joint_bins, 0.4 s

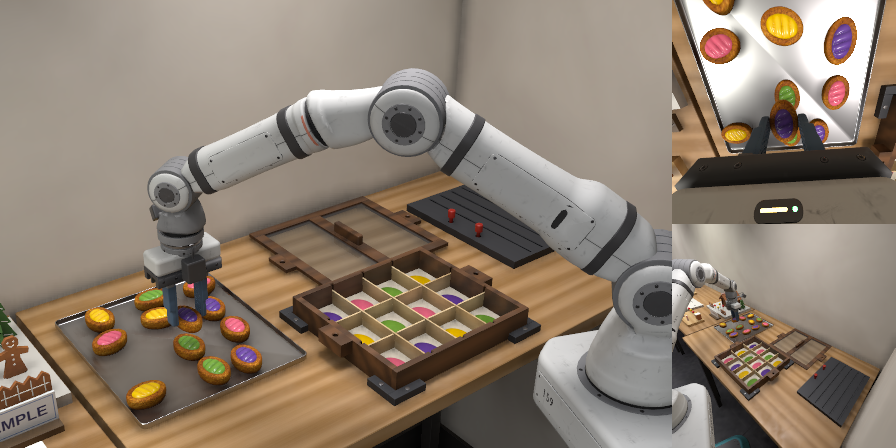R joints 30 54 65 0 61 38, 653 -347 93, 0 0 -100, -93 -37 0, 39. Torso joints 540. Base. Camera 763 860 869, -25 -85 -46, -96 28 1

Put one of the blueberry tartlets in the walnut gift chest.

148 93 194 129 96 106 86 128 128 128 128
